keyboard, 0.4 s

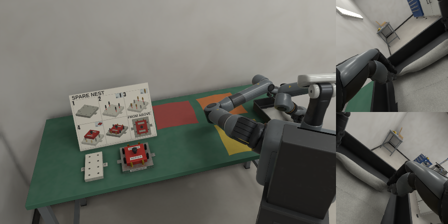R 663 907 1138, 21 98 5, 95 -22 22, 0, tips 15 38 124, 24 51 125, 6 45 65, -13 42 58. L 623 910 1328, 21 98 5, -95 22 -23, 0, tips 15 -37 124, 24 -50 125, 6 -44 66, -13 -42 58. Base. Camera 1778, -3 58 82, 100 6 0

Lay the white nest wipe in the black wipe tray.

R> d7 f14 w2 i1 l2 L> d7 f14 w1 i1 l2
